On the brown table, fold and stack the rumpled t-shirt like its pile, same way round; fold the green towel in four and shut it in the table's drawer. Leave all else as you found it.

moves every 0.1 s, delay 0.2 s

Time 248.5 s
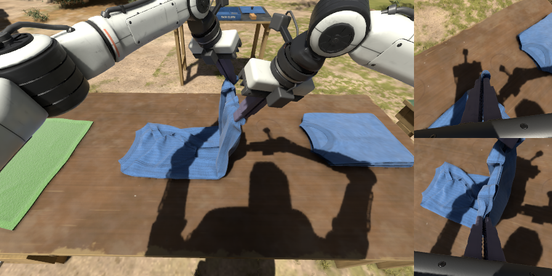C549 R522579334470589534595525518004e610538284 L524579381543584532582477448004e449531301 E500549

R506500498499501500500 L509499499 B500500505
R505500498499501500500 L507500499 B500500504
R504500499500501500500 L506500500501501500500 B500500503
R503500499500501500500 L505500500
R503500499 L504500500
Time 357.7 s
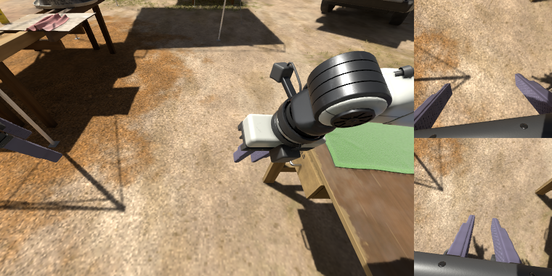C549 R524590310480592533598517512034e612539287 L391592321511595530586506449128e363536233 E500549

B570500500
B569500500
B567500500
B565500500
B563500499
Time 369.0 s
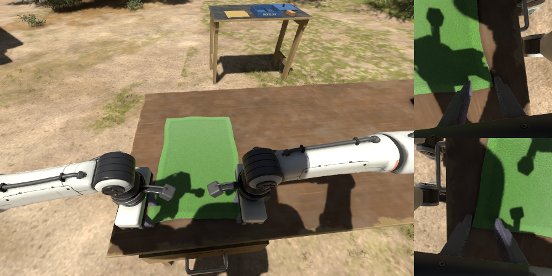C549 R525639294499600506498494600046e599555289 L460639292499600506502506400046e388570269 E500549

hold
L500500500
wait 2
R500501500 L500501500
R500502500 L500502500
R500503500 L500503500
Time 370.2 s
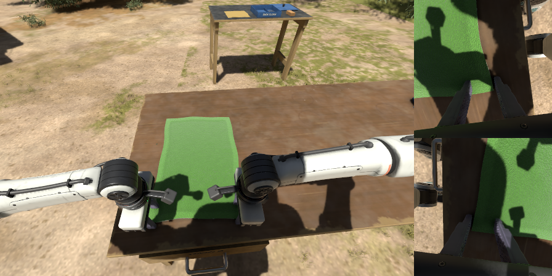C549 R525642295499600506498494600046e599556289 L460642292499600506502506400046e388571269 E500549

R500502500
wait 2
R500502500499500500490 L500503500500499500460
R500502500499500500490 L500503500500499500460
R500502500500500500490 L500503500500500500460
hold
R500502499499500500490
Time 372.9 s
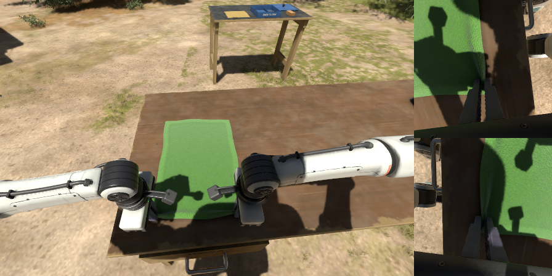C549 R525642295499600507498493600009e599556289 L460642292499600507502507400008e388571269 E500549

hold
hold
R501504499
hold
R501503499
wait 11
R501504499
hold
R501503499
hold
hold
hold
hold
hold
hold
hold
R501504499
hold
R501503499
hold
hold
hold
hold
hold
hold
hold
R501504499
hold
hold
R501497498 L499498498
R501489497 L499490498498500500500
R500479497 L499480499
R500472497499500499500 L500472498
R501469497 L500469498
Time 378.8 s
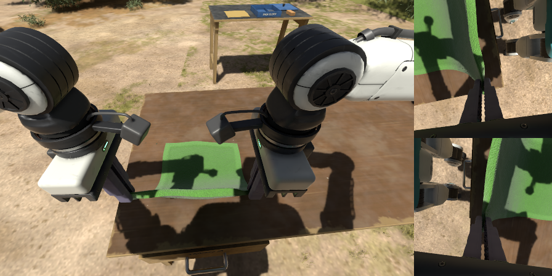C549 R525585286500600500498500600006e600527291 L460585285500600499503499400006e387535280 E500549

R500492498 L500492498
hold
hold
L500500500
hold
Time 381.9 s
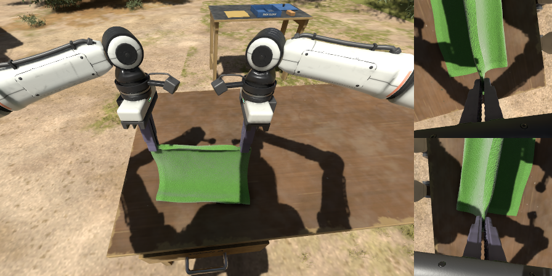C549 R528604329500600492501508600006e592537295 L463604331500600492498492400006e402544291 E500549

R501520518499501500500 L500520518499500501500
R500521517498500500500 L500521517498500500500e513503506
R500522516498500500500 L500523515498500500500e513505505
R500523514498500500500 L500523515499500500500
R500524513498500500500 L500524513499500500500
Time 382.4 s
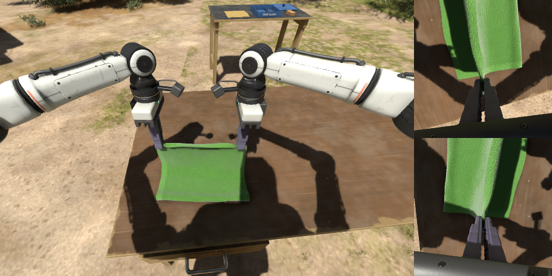C549 R528616339500599488501512599006e585543297 L463616340500599488498488401006e410547294 E500549

R500524513498500500500 L500524512499500500500
R500525511498500500500 L501524512498500500500
R500524510 L500524510
R501520507499500500500 L500520508499500500500
R501514505499500500500 L500514505
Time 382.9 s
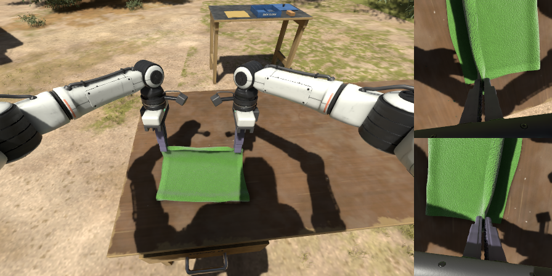C549 R528630345500599485501515599006e576550299 L463630346500599484498484401006e418553296 E500549

R500507502 L500507502
hold
R500500500
L500500500
hold
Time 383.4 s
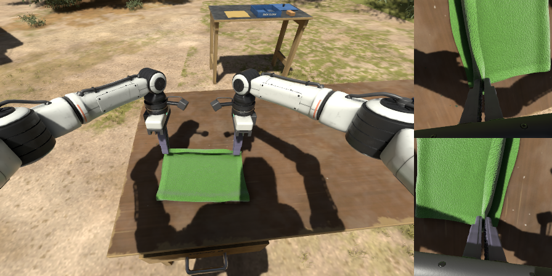C549 R528632346500599485501515599006e574552299 L463632347500599484498484401006e421555297 E500549

R500498499 L500499500
R500493497 L500494498
R500488495 L500488495501500500500
R500482492500501500500 L500482492
R500478489501501500500e517487498 L500478489501500500500
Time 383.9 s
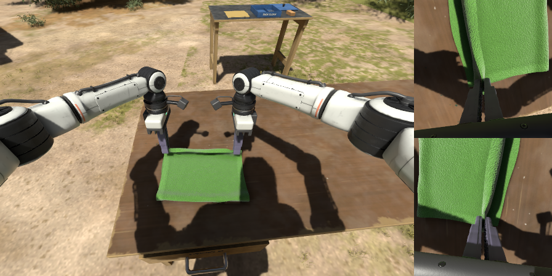C549 R528630345500599485501515599006e576551298 L463630346500599485498485401006e419554296 E500549

R500477488501500500500e518485497 L500477488502500500500
R500477487501500500500 L500477488502500500500e484489496
R500478487 L500478487501500500500e487487497
R500478487501500500500 L500479486501500500500
R500478486 L500479486501500500500
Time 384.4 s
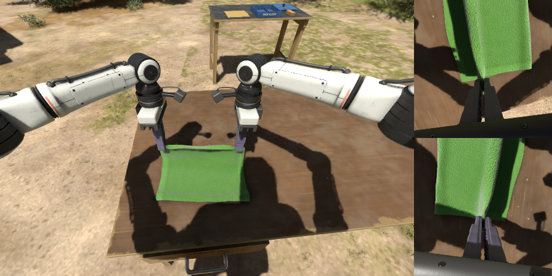C549 R528616338500599488502512599006e585544297 L463616339500599489498489401006e410549294 E500549

R500479485501500500500 L500478486501500500500
R500479485501501500500 L500479486501500500500
R500479485501501500500 L500479486501500500500
R500479486501500500500 L500479485502500500500
R500480485501500500500 L499480484
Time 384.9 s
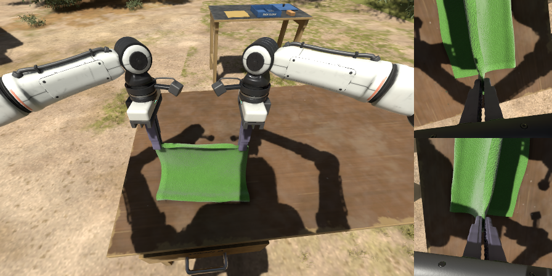C549 R528605331500600492502508600006e591539295 L463605332500600492498492400006e404544292 E500549

R499481483501500500500 L499481483501500500500
R500482482501500500500 L500482482501500500500
R500484481501500500500 L500484481501500500500
R499486479502500500500 L500486479501500500500
R499489477 L500489477501500500500e490492494
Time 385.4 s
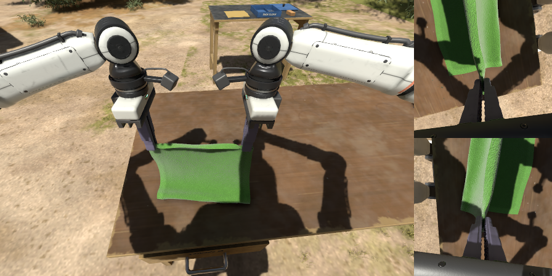C549 R528594320499600495502505600006e596534293 L463594321500600496499496400006e398540289 E500549

R500491476501500500500e506492496 L499491476501500500500
R500492476 L499492476501500500500
R499493476501500500500 L500493476501500500500
R499495476501500500500 L500496476501500500500
R500498482502500500500 L500499482501500500500
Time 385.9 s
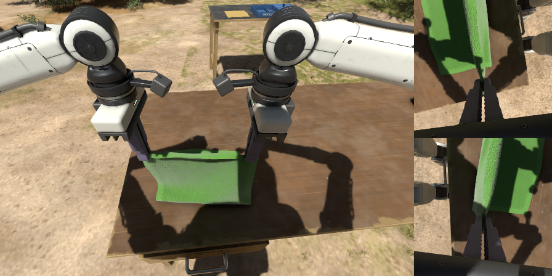C549 R527589307500600498502502600006e600531291 L462590308500600499499499400006e393537285 E500549

R500509496 L500509495
R500519509 L500519508
R500522515499500500500 L500522516499500500500
R500521517499500500500 L500521517498501500500
R500519517499500500500 L500518517
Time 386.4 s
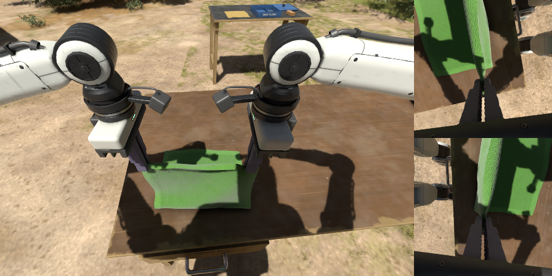C549 R528595307500600498502502600006e601534291 L462596308500600499499499400006e392540284 E500549

R501517519 L500518518499500500500
R501517520499500500500 L500517520499500500500
R501517520 L501516520499500500500
R500516519499500500500 L501516520499500500500
R500516520e494503503 L500516519499500500500
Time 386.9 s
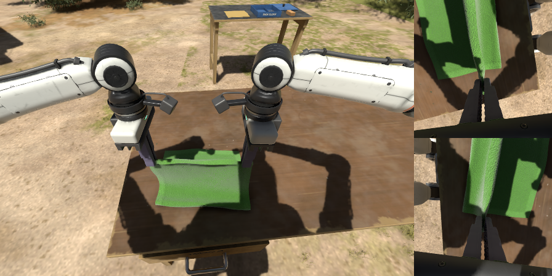C549 R528606318500600495502505600006e598539292 L463606319500600495498495400006e396545287 E500549

R500517519499500500500 L500516519499500500500
R500516519499500500500 L500516519499500500500
R501517519499500500500 L500517519499500500500
R501517519499500500500 L500518519499500500500
R500518518498501500500 L501518518498500500500
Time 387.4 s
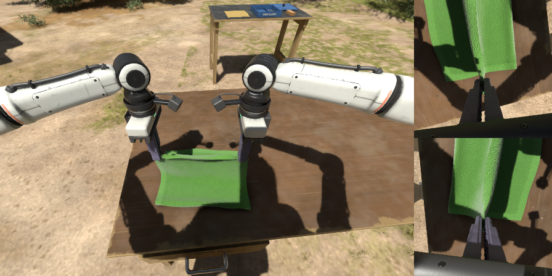C549 R528616329500600492502508600006e592543295 L463616330500600492498492400006e402548290 E500549

R500518518498501500500 L500517518
R500518518498500500500 L500517518499499500500
R501516517 L500517517498500500500
R501513513499500500500 L501513514
R500509509 L501508509500500500500
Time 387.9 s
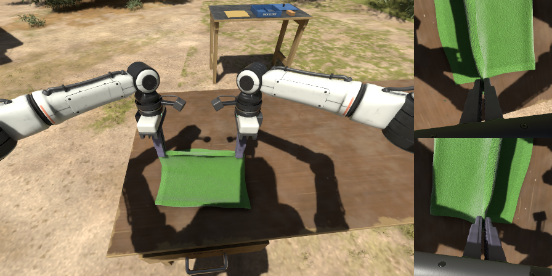C549 R528625338500599488502512599006e585548297 L463625340500599488498488401006e410552293 E500549

R500504504 L500504504
hold
hold
hold
R500503503499500500500 L499503503
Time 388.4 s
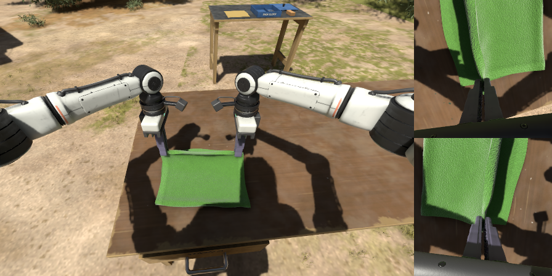C549 R528627340500599488502512599006e582549297 L463627341500599488498488401006e413553294 E500549

R500507506 L499507507499500500500
R500512509498500500500 L500512510498500500500
R500515511497500500500 L500516512497500500500
R500517512 L499517514497500500500
R500516512498500500500 L499515514498500501500
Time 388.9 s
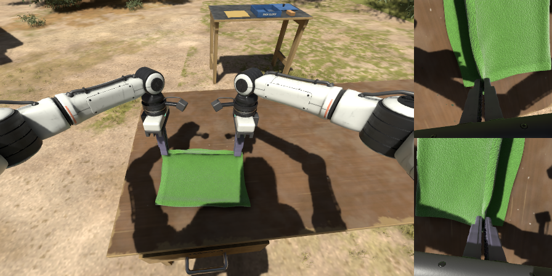C549 R528632344500599484502516599006e577552298 L463632345500599485498485401006e418555296 E500549

R500513510 L500512511499500501500
R500509507499500500500 L500509508499500500500
R500504504 L499505504
hold
hold
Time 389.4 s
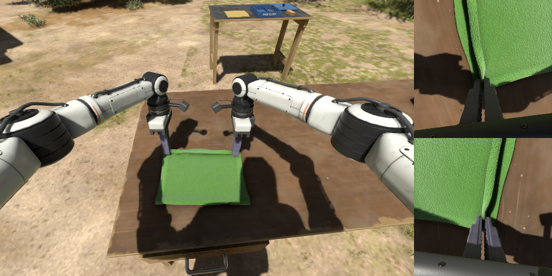C549 R528638349499598482502518598006e568555299 L463638351500598481498481402006e428557298 E500549

hold
R500500500500500500520 L500500500500500500520
hold
hold
hold
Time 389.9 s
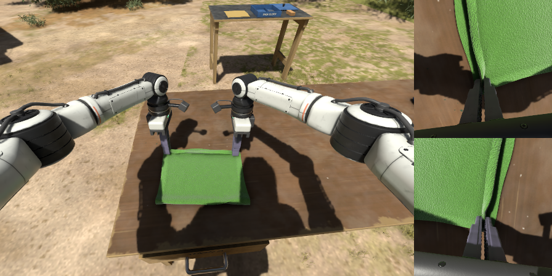C549 R528638349499598483502517598006e568555299 L463638351500598482498482402014e428557298 E500549

R500500499
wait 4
R500500500
hold
hold
R500500509502500500500 L500500508503500500500
R501499518505499500500 L501499517506499500500
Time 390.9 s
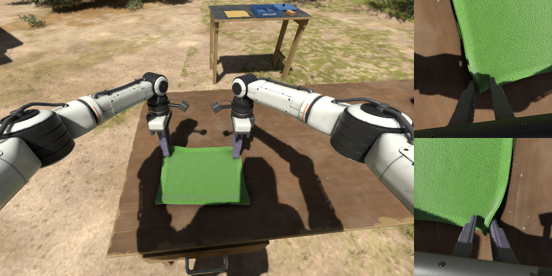C549 R528638349499598483502517598026e568555299 L463638351500598482498482402026e428557298 E500549

R501492522508497500500 L501492522508497500500
R501484523510495500500e506486502 L501484522510494501500e492488501
R501474517510492500500 L500474516510492501500
R501468509507490500500 L500467508507490500500
R501466504505487500500 L502466501504487499500
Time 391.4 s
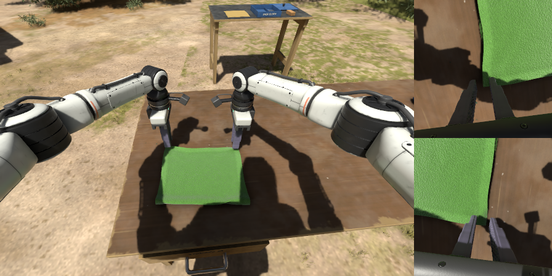C549 R529631359500600497494503600026e570550300 L463631360499600497506497400026e426553298 E500549

R502467501503485501500 L504468496502485499500
R504469500502484501500 L505469490501484499500
R505470500502484500500 L507470485501484499500
R506472499502484500500 L507472480501484499500e483487496
R507474498501485500500 L508475476501485499500
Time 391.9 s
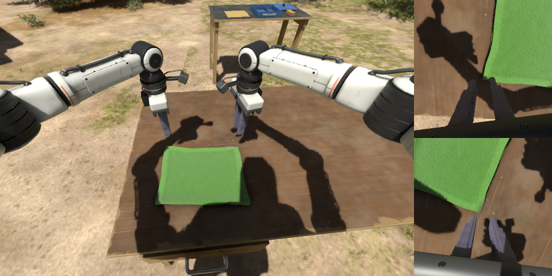C549 R530611360499600504463496593026e578541299 L466611356501600503537503407026e417546297 E500549

R507478497501486500500e513486497 L510477473501486499500
R506480496502487501500 L510480471500486499500
R508482495502488501500 L510482470500487498500
R508485495501489500500 L510485469500489499500
R506489496501491500500 L509489474500491499500
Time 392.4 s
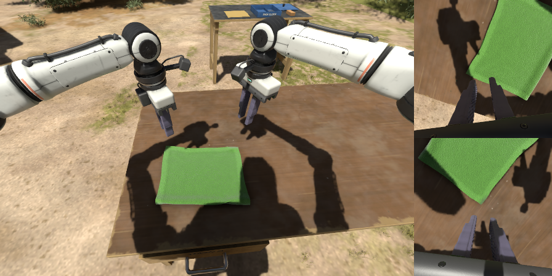C549 R534601358497600507443493582026e586535297 L470601342502600506558504419026e408542294 E500549

R504493496500494500500 L506493482500494499500
R502497498500497500500 L503497491499497500500
hold
R500500500
hold
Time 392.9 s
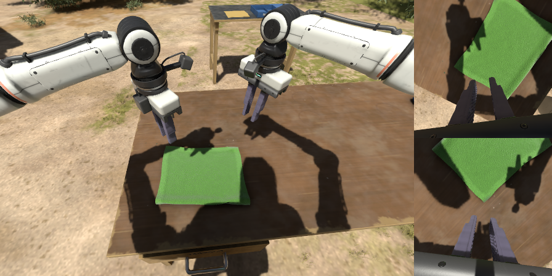C549 R536597357496600508435492575026e589533296 L473597334502600507566504425026e407541294 E500549

R500500500500500500526 L501500499500500500526
R499501500500497500500 L507500494500497500500
R499502499501493500500 L514501489500493500500
R498504497501489500500 L523503483500488500500
R497506496502485500500 L530505478500485499500
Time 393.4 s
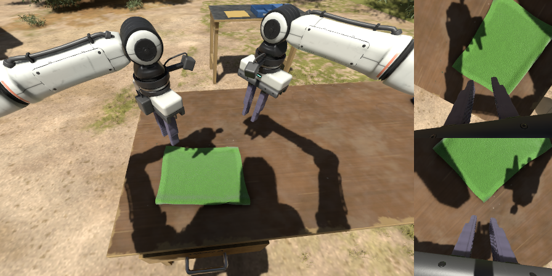C549 R536597356496600508431491572026e590534296 L476597331502600507570504428052e408541294 E500549

R496508496502484500500 L532506477500484499500
R496510496502484500500 L532508478500484499500e524502508
R495513496502484500500 L532510480500484499500
R496515496502484500500 L533511481500484499500
R496515496502484500500 L532513482500484500500
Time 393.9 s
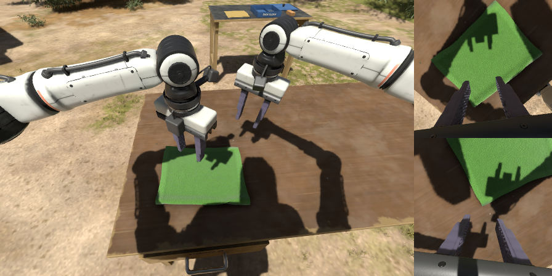C549 R533604354493599510411489545052e592537295 L495602318501600508589503455052e420544298 E500549

R496516495502484500500 L532514484500484500500
R495519495502485500500 L533516485501485500500
R495521495502486500500e503507498 L534520486501486500500
R495524495502487499500 L534525487501487501500
R496526496502489499500 L532530489502488502500
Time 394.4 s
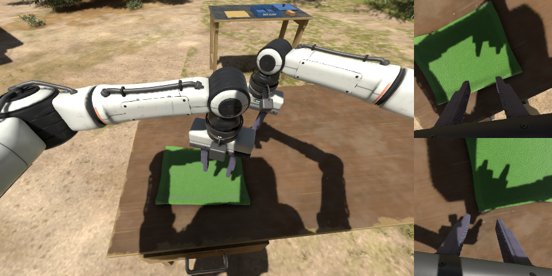C549 R531613351491599511403488519052e594542294 L512610310498600508598504480052e439549300 E500549

R495529495502490500500 L530533491502489502500
R496529495502490500500 L528533493502490501500
R497524496502492499500 L523527495501493501500
R497517498502495500500 L516520497501495501500e519506494
R498508499501497500500 L508510498
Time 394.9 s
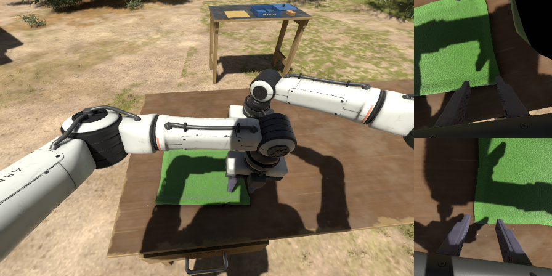C549 R528628349490599513401490499052e593549293 L528628305491599510600509501052e458558296 E500549

R500503499
hold
hold
R500504501 L500505501
R500510501 L500511502
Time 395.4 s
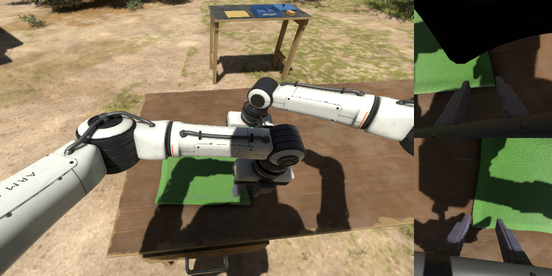C549 R528630349489599514401490497052e593550293 L530630305491599510600509502052e461558296 E500549

R499516502 L501516502
R498518503e494506501 L501519502
R499516502e495504501 L500517502
R499512501 L500512502
L500506501
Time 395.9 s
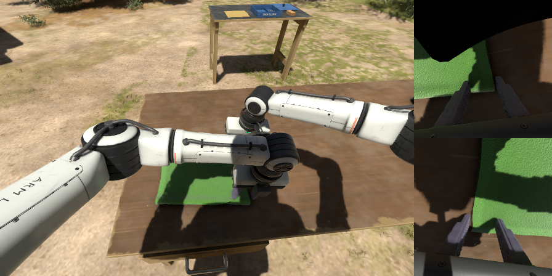C549 R528638350489599513401490497052e591553294 L530638306491599510600509502052e462562294 E500549

L500502500
R500500500
L500500500
hold
R500501500 L500501501
R499502500 L500503501
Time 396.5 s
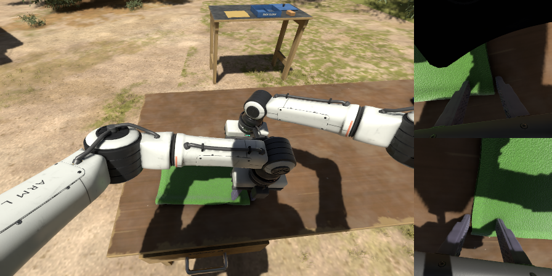C549 R528639350489599514401490497052e590554294 L530639306491599510600509502052e462562294 E500549

L500504500
R500502501 L500504500
L500504500
R500502500 L499505500
L499505500
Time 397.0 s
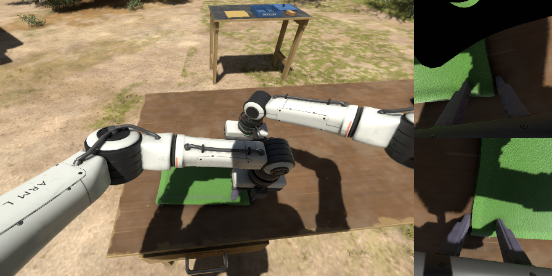C549 R528640350490599514401490497052e590554294 L530641307491599510600509502052e462563294 E500549

R500502500
L499504500500499500500
hold
hold
R500501500500501500490 L499504500500500500476
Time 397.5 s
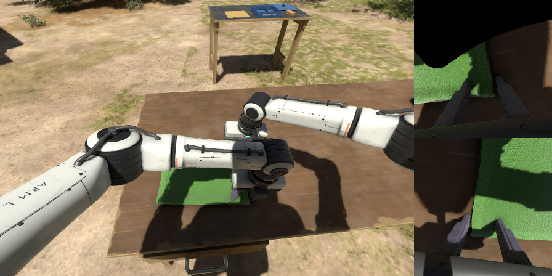C549 R528641350489599514401490497052e590555294 L530641307491599510600509502052e462563294 E500549

R500501501500501500490
R500502501500500500490
hold
R500503500
R500503500500500500490 L502503500
R500503501500500500490
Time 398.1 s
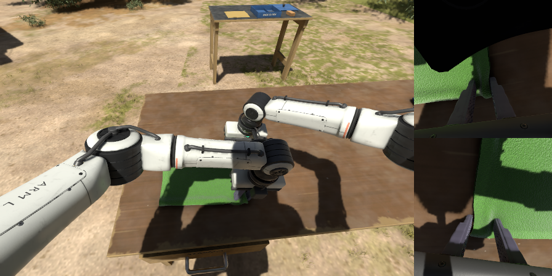C549 R527641350489598514401490498042e590555294 L529641307490599511600509502028e462563294 E500549

R501504501500500500496
hold
L501504499
hold
hold
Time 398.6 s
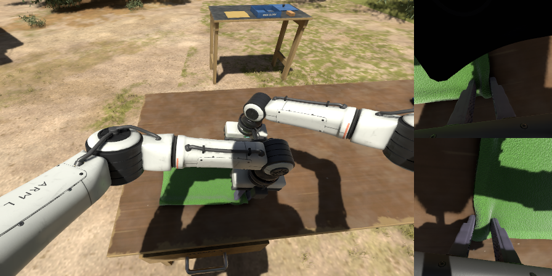C549 R527641350488598514401489498032e590555294 L530641307490599511600509502028e462563294 E500549

hold
R502505500
hold
R502504501
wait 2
R502504500500500499490 L501503500499500499490
R502504500500500499490 L501504500499500499490
R502505501500500499490 L501504499500500499490
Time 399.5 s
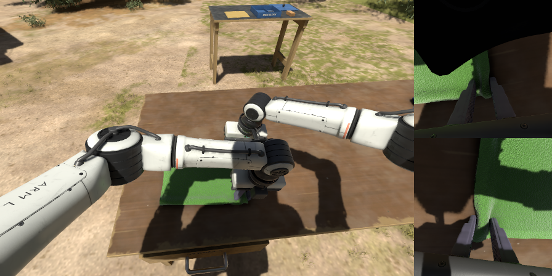C549 R527641350488598514401488498028e590555294 L530641307491599510600509502028e462563294 E500549

R502504501500500499490 L501503499500500499490
R502505500500500499490 L501504499499500499490
R502505500500500499490 L501504499499500499490
R502505500499500499491 L501504499500500499490
R502505500499500499493 L501505499500500499494
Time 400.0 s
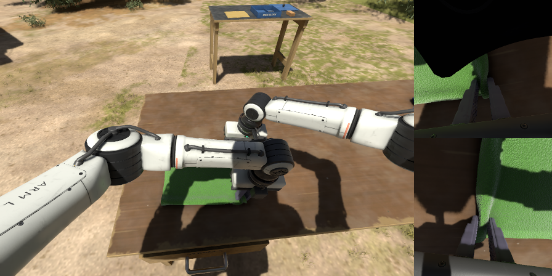C549 R527641351488598514401489497015e590555294 L530641307491599511600509502012e462563294 E500549

R503505500500500499495 L501505499499500499494
R503505500500500499495 L501504499499500499494
hold
hold
hold
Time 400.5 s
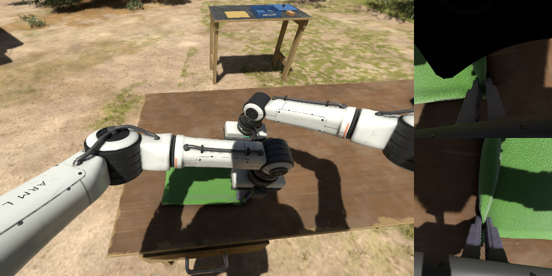C549 R527641350488598514401489497008e590555294 L530641307491599511600509502009e461563294 E500549

hold
L501504499
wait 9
R501501500 L499500499
R498495500 L497495499
R493488501 L493489499499500499500
R489481501 L489483499
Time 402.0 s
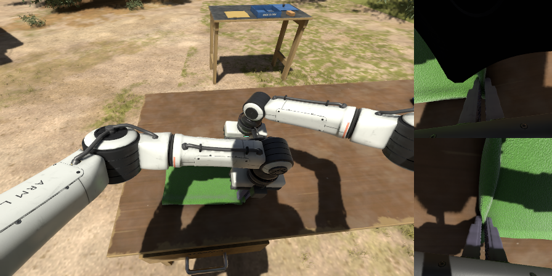C549 R526640350489598513401489497008e589554294 L529639307492599511600508502008e460563294 E500549

R487479501500501499500 L487480499500500499500
R486480501 L487481499500500498500
R485481501 L485482500
R484482501 L485483500499500499500
R483483500 L484484499499500498500
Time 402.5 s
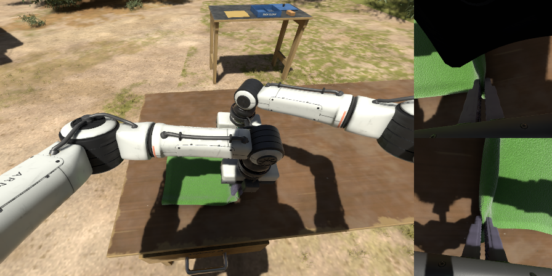C549 R518628350490599513400491498008e585550296 L521628307494599511600505502008e450559297 E500549

R483484501 L483484500
R482485501 L482485500500500499500
R482486500 L482486499499500498500e478492502
R481487500 L481487499499500498500e476493501
R480488501 L481488500e477494500
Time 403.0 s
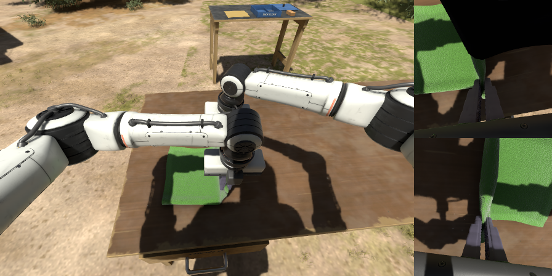C549 R510621350490599513400491498008e578546299 L512620307498599510600502502008e439555299 E500549

R484491500 L484492500500500499500e482497499
R489494500 L488494500e486497499
R494497501
R498499501
hold
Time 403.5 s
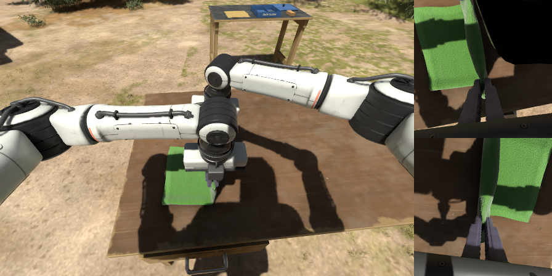C549 R502616350490599513400491498008e572544300 L505616307500599511600500502008e430553299 E500549

hold
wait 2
R496499500 L495499500
R491498500501499501500 L490498500499501499500
R485498500501499502500 L485499500
R481500500501499502500 L482501499500500499500
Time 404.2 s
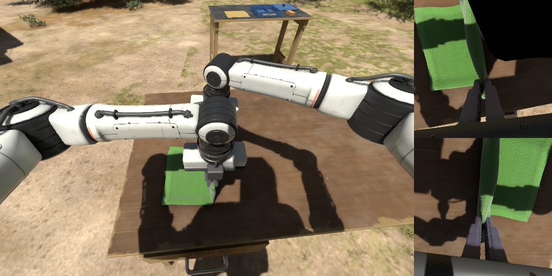C549 R501616350490599513401490498008e570544300 L503616307499599510600501502008e428553298 E500549

R481504500501500502500 L481504500500500499500
R482507500 L482508500500500498500
R484511500501500501500e488502500 L484511499
R485514500 L485513499500500499500
R485514500501500501500 L486514500500501498500
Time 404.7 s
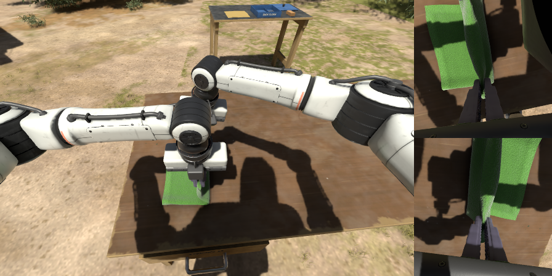C549 R490619350487598515401487497008e563546301 L493619307502599510600498501008e417555295 E500549

R485514501 L486515500
R486514501501500501500 L485515500500500498500
R485514500501499502500 L486514500
R485514500 L486514499499500498500
R487514500502500501500 L487514499
